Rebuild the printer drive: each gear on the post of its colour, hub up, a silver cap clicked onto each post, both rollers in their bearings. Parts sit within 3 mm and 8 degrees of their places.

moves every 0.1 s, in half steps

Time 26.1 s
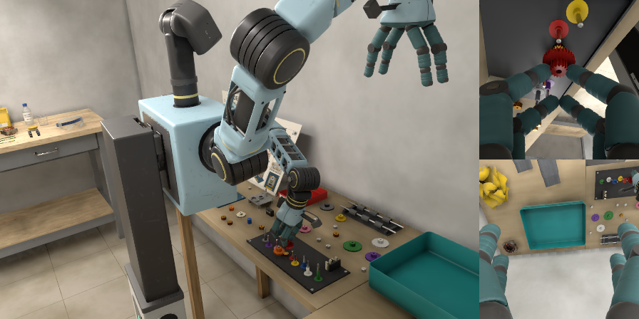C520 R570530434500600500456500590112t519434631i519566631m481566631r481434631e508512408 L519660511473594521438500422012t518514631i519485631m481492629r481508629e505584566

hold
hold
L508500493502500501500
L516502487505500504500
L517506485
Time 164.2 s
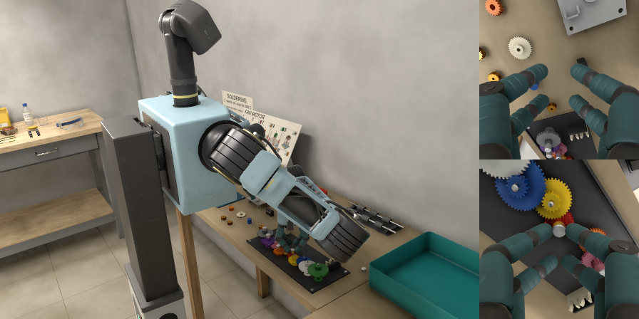C520 R526667511500600500401500515011t519486631i519514631m481510630r481491629e544614437 L503654578500600500598500520021t519518631i519481631m481481631r481519631e445571619

Rt500498500
Ri500501500m500503500r500497500
R498496499m500503501r500496501
R498490499m500503501
R498484499i500501500m500503501r500497501
R500480497r500498501
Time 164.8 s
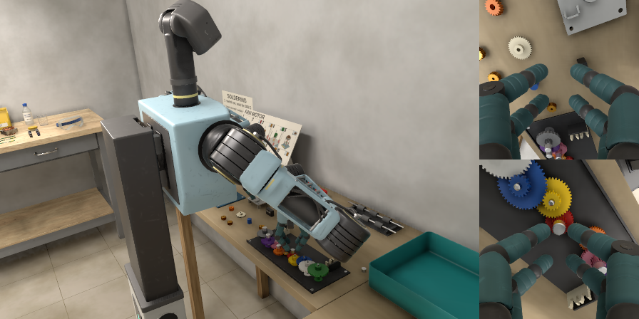C520 R526666511500600500401500515016t519484631i519516631m481515630r481485630e544614437 L503654578500600500598500520021t519518631i519481631m481481631r481519631e445571619

R500482497t500499500r500498501
hold
hold
hold
Rt500505500i500496500m500496500r500505500
hold
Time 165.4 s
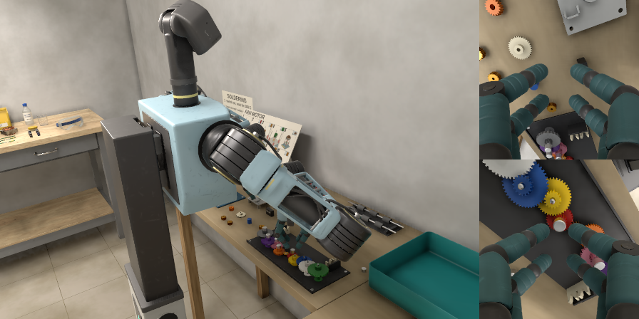C520 R526664511500600500401500515016t519484631i519516631m481516631r481484631e544613437 L503654578500600500598500520021t519518631i519481631m481481631r481519631e445571619

Rt500505500i500496500r500505500
Rt500505500i500496500m500496500r500505500
Rt500505500i500496500m500496500r500505500
Rt500505500i500496500r500505500
Rt500505500i500496500m500496500r500505500
